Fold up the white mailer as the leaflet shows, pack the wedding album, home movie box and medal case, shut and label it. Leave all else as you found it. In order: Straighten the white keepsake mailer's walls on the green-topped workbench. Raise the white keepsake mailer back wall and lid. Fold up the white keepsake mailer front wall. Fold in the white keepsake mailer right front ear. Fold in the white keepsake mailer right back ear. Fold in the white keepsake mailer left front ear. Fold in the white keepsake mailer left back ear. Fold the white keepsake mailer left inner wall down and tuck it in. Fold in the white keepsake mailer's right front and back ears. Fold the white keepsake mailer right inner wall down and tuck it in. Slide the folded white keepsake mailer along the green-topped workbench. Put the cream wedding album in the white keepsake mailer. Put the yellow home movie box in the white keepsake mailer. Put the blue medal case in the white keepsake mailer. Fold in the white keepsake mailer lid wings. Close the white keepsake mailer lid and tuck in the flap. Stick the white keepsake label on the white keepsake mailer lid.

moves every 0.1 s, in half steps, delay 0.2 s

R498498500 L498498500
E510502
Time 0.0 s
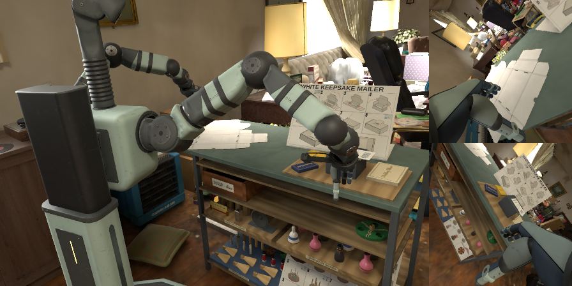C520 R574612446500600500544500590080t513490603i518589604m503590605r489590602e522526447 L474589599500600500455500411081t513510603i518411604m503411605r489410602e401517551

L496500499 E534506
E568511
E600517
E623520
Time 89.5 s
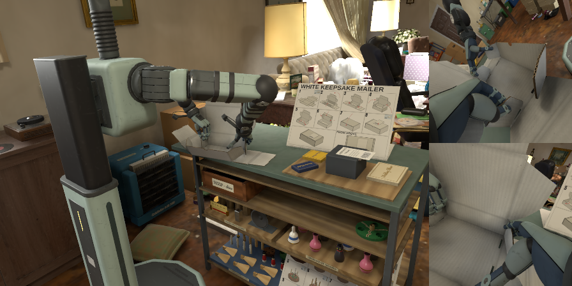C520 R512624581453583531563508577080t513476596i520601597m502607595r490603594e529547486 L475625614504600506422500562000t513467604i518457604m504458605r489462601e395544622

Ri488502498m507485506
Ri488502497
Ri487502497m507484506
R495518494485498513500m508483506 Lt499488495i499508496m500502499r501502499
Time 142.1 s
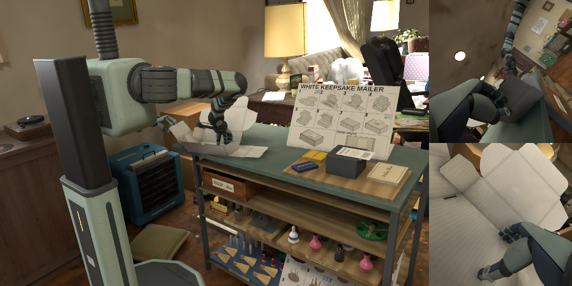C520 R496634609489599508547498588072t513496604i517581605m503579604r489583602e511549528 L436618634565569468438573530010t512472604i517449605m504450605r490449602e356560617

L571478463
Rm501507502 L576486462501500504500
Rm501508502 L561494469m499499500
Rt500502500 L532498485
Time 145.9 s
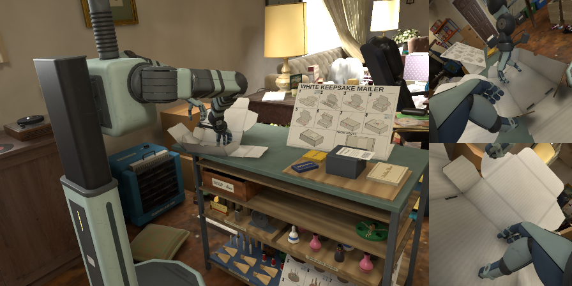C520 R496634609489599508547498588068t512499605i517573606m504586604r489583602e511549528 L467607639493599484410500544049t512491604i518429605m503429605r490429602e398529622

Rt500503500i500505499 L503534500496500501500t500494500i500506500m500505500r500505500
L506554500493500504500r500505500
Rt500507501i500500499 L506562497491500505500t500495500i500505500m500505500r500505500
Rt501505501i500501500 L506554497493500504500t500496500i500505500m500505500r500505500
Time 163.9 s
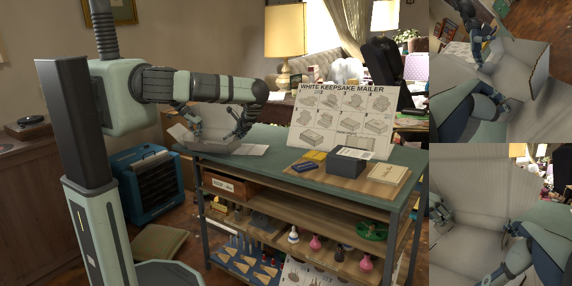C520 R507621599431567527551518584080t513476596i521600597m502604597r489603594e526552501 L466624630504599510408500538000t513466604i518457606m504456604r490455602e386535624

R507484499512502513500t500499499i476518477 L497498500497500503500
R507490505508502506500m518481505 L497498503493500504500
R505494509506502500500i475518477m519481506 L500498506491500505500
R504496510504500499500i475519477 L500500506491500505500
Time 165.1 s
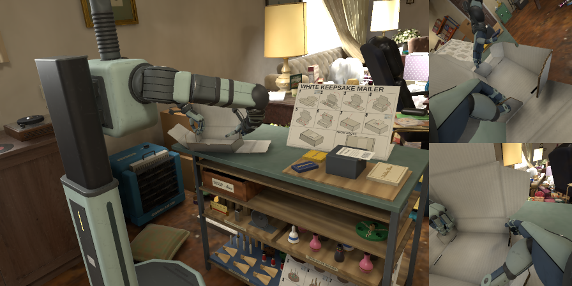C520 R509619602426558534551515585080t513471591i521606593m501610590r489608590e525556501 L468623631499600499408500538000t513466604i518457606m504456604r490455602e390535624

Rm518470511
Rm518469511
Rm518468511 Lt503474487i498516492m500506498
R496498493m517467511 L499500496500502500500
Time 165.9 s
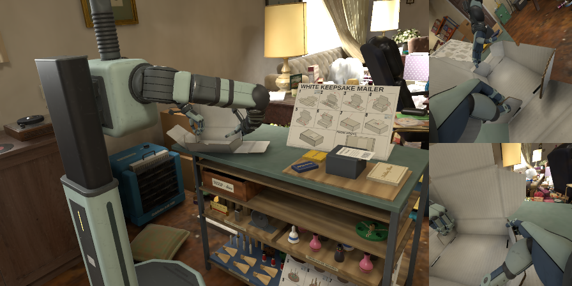C520 R509619601426558535551514585080t513471591i519607592m501613591r489608590e525556499 L467623631499600499408500539000t513466604i517456606m504456605r490456601e391535624

R480498445503520503500i476518476 L506500473500520500500
R478500445501522501500m516466509 L506500473500522500500
R475500445501522501500i476517476 L507500475501522499500
R476500446503522503500 L509500474501522499500
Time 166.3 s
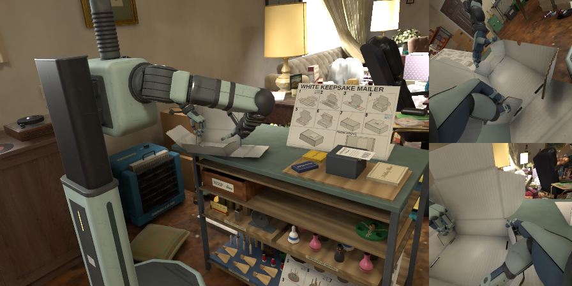C520 R506619591432557545563514577080t513471591i519606592m501612591r489608590e527557486 L469623626499600498414500552000t513466604i516456606m504456605r490457601e394535623

R477498451503520503500i477517475m516466508 L509498474500520500500
R480500456501518501500i477518474 L507500475500518500500
R482500465501514501500 L505500479500514500500i500518492
R486500472501510501500i477519473m516467507 L504500483500512500500
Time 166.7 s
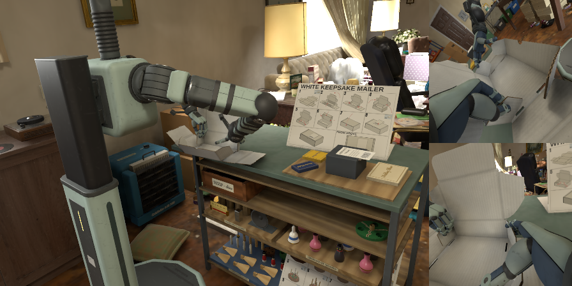C520 R502619580440557556574514565080t513471591i519606594m501611592r489608590e527558475 L470623621499600499424500565000t513466604i516456606m504456605r490457601e399534622

R490500480501508501500 L502500487500508500500
R494498487501506501500i477520472m516466507 L500500492500506500500
L499502496
Ri477520471
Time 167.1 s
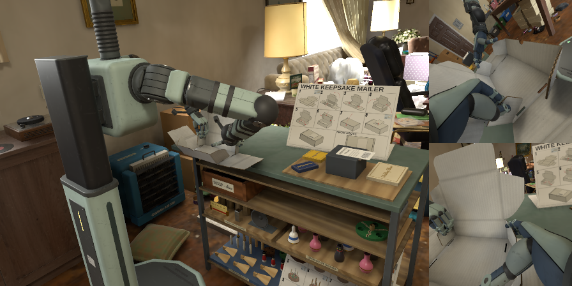C520 R499620574445558561580514559080t513471591i519605593m501610592r489608590e526558470 L472623617498600499430500571000t513466604i517456606m504456605r490457601e402533621

Lt502475487i499518491m500506496r499500500
Ri477521470
R499500501 L497502500503498497500
R500500503503498500500 L497504500506498495500i498516492m501504497r500502500
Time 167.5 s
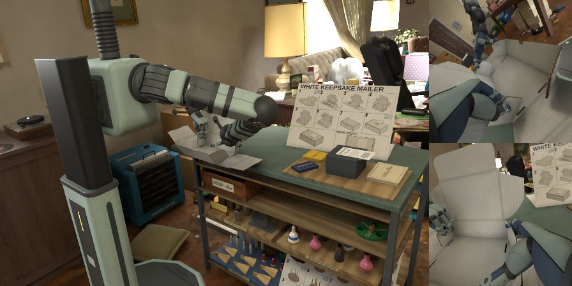C520 R499619573446557562581514558080t513471591i519605593m501610591r489608590e526559469 L472623617498600499431500572000t513466604i518456606m503457605r490457601e402533621

R500500503 L499506501509498492500
R500500503 L499508501509498492500
R501500504501498501500 L499510501509498492500i499518491m500505497r501503499
R501500504e497508500 L498510504509498492500
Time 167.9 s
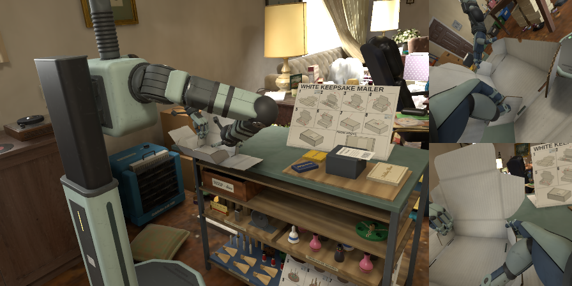C520 R499620574446557561580513558080t513471591i519606593m501611591r489608590e526559470 L472623617503600503430500572000t513466604i517456606m504456604r489458602e401533621

R503500503501498501500 L497510505507498493500
hold
Li498517492m501505498
hold
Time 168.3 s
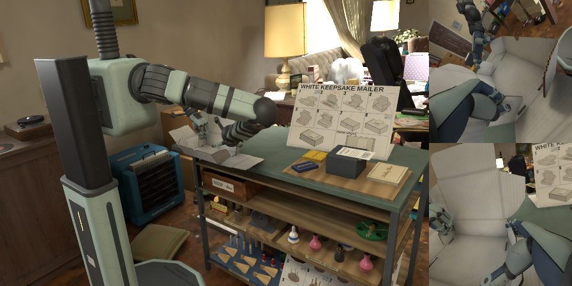C520 R500620574445557561579514559080t513471591i519606593m501611591r489608590e526560470 L473624617508599508430500571000t514466604i518456606m503457604r490458602e399533622

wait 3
R499498501
Lt500476488
hold
hold
Ri488515484m513466508
Ri502508494m512479507
Ri504509493
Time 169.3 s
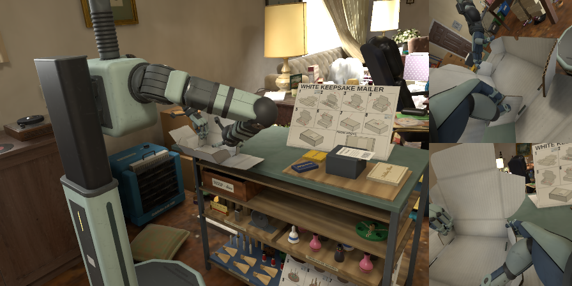C520 R500620574445557561579514559080t513471591i519606593m501611591r489608590e526560470 L473624617508599508430500571000t514466604i518455606m504457605r490458602e398533622

Ri502510493
Ri495510493
hold
Rm504488505
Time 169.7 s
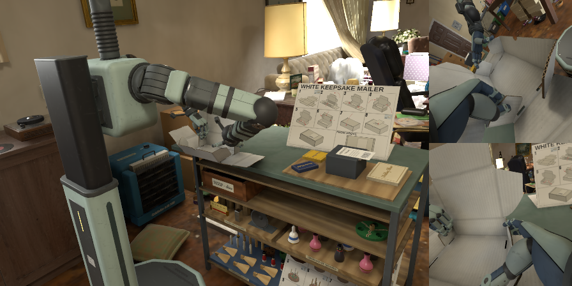C520 R500620574445557561579514559080t513471591i526603595m508609592r489608590e526560470 L473624618508599508429500571000t514466604i518455606m504457604r490459601e398533622

hold
Ri493510493
Ri493510493
hold
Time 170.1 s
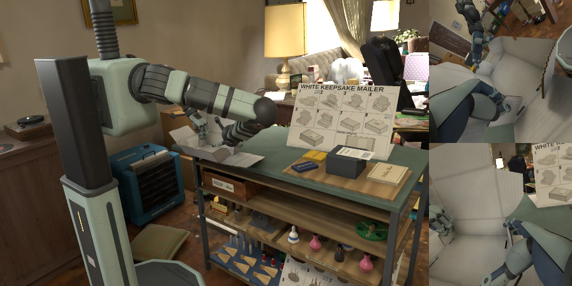C520 R500620574445557561579514559080t513471591i525603595m507609592r489608590e526560470 L473624618508599508429500571000t514466604i518455606m504457604r490459601e398533622

Ri493510493m505490504
Ri495509494m500507497 Lt499476488m500504498r500503499
Ri494510494m500508496
R500498500i493504498m500504499
Ri495498502m502500503
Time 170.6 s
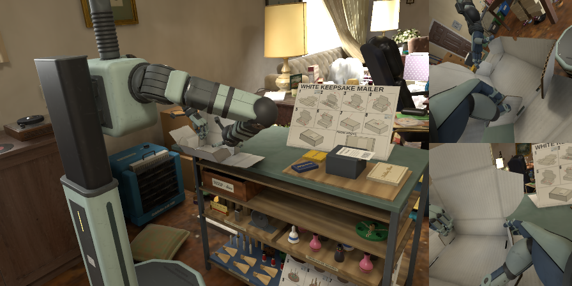C520 R500620574445557561579514559080t513471591i523603595m506609592r489608590e526560470 L473624618508599508429500571000t514466604i518455606m504457604r490459601e398533622

Ri498496504m503497505
Ri502496504m504497505
Ri507495503m505497504
Ri508499500m504500502
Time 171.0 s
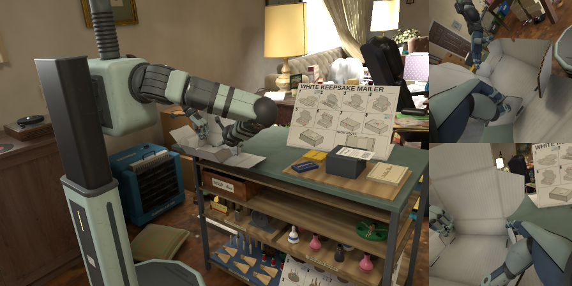C520 R500620575444557561579514559080t513471591i518606595m504617591r489608590e526559470 L473624618508599508430500571000t514466604i518455606m503457604r489459601e398533622

Ri506504497m502505497 Lm500503499r501504498
Ri500503498m498510492
Ri497501499m496510492
Ri495500501m496503499
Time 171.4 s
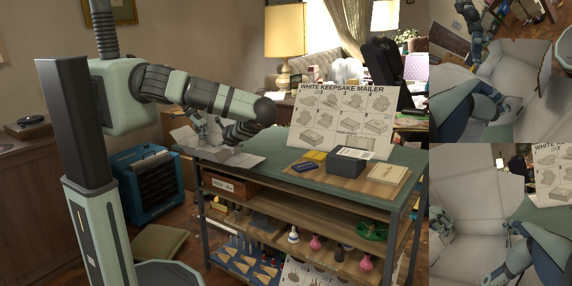C520 R500620574444557561579514559080t513471591i526604596m509617593r489608590e526559470 L473624618508599508430500571000t513466604i518455606m503457605r490459601e398533622

Ri496500501m498498503
Ri497499501m499498504
Rm499499502
R504492502503498500500m499500501
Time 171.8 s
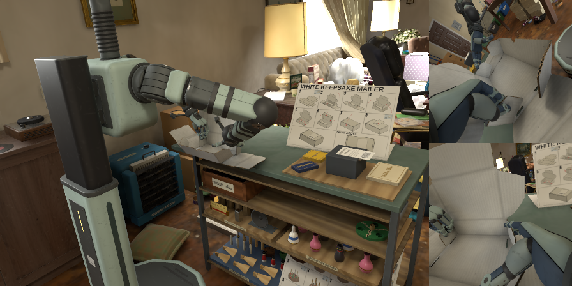C520 R500620574444557561579514559080t513471591i522606596m505624588r489608590e526559470 L473624618508599508430500571000t513466604i518455606m503457605r490459601e398533622

R512486505507494502500m499501500
R519488510510492505500
R521494511510492505500
R512496508505494503500
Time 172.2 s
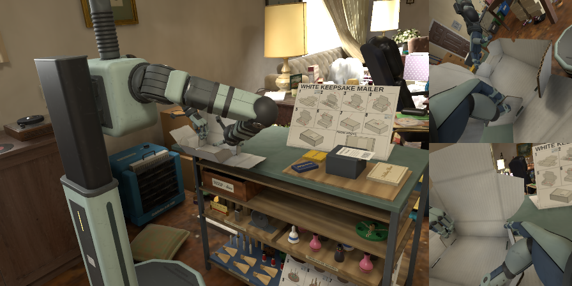C520 R501619575444556561579513560080t513471591i520604596m504624590r489608590e526559469 L473624618508599508430500571000t513466604i518455606m503457605r490459601e398533622

hold
hold
hold
hold
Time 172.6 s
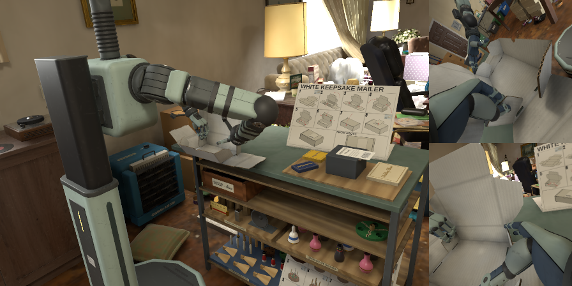C520 R504618577439551561575512565080t513471591i520604596m503625590r489608590e526558470 L473624618508599508430500571000t514466604i518455606m503457605r490459601e398533622

hold
R499500499 Lt498477488
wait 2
Rt500503503i498499499m500482507r500496504
Rt500501501i498504496m500483504r500499501
Rt500497497i498508493m500491499r500503497
Ri499506494m500502495r500505496
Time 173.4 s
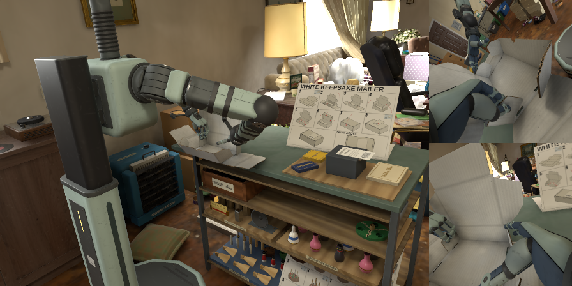C520 R504618577439551561575512565080t513472592i519603596m503614596r489607592e526559470 L473624618508599508430500571000t513466604i518455606m503457605r490459601e398533622

Rm500502496
Ri500500499
hold
hold
